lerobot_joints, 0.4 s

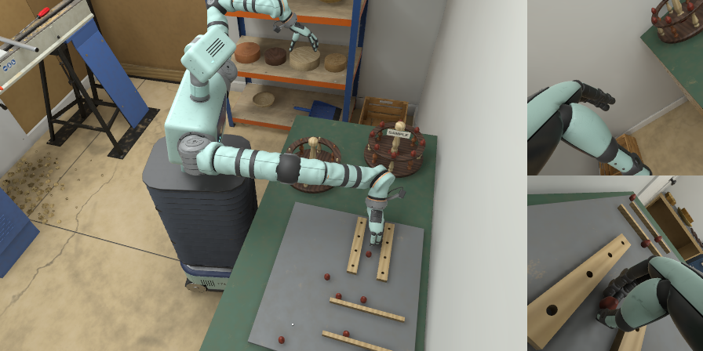R joints 103 38 -121 40 130 -103 149, 654 -362 903, 0 -1 -100, -13 -99 1, 16, tips 13 25 105, 20 53 106, 5 55 105. L joints 62 127 -30 123 131 -74 52, 401 370 1147, 0 0 -100, -100 0 0, 81, tips 13 10 103, 18 -89 104, 3 -90 105. Torso joints 207. Base. Camera 452 -1070 2014, -12 65 -75, 99 10 -8
{"right_j1.pos": 102.7, "right_j2.pos": 38.0, "right_j3.pos": -120.8, "right_j4.pos": 39.6, "right_j5.pos": 129.8, "right_j6.pos": -102.9, "right_j7.pos": 149.4, "right_grip.pos": 20, "right_thumb_x.pos": 12.7, "right_thumb_y.pos": 25.2, "right_thumb_z.pos": 104.7, "right_index_x.pos": 19.7, "right_index_y.pos": 53.0, "right_index_z.pos": 105.9, "right_middle_x.pos": 5.1, "right_middle_y.pos": 54.5, "right_middle_z.pos": 105.5, "left_j1.pos": 61.9, "left_j2.pos": 126.9, "left_j3.pos": -30.1, "left_j4.pos": 123.1, "left_j5.pos": 131.2, "left_j6.pos": -73.9, "left_j7.pos": 51.9, "left_grip.pos": 100, "left_thumb_x.pos": 12.7, "left_thumb_y.pos": 10.3, "left_thumb_z.pos": 103.3, "left_index_x.pos": 17.8, "left_index_y.pos": -89.1, "left_index_z.pos": 104.2, "left_middle_x.pos": 3.4, "left_middle_y.pos": -89.6, "left_middle_z.pos": 105.2, "t1.pos": 207.0, "forward.pos": 0.0, "left.pos": 0.0, "turn_left.pos": 0.0}

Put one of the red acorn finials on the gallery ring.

{"right_j1.pos": 102.7, "right_j2.pos": 38.1, "right_j3.pos": -120.8, "right_j4.pos": 39.6, "right_j5.pos": 129.8, "right_j6.pos": -102.9, "right_j7.pos": 149.4, "right_grip.pos": 0, "right_thumb_x.pos": 12.9, "right_thumb_y.pos": 30.7, "right_thumb_z.pos": 103.1, "right_index_x.pos": 19.7, "right_index_y.pos": 48.3, "right_index_z.pos": 104.2, "right_middle_x.pos": 5.1, "right_middle_y.pos": 50.3, "right_middle_z.pos": 104.0, "left_j1.pos": 61.9, "left_j2.pos": 126.9, "left_j3.pos": -30.1, "left_j4.pos": 123.1, "left_j5.pos": 131.2, "left_j6.pos": -73.9, "left_j7.pos": 51.9, "left_grip.pos": 100, "left_thumb_x.pos": 12.7, "left_thumb_y.pos": 10.3, "left_thumb_z.pos": 103.3, "left_index_x.pos": 17.8, "left_index_y.pos": -89.1, "left_index_z.pos": 104.2, "left_middle_x.pos": 3.4, "left_middle_y.pos": -89.6, "left_middle_z.pos": 105.2, "t1.pos": 207.0, "forward.pos": 0.0, "left.pos": 0.0, "turn_left.pos": 0.0}
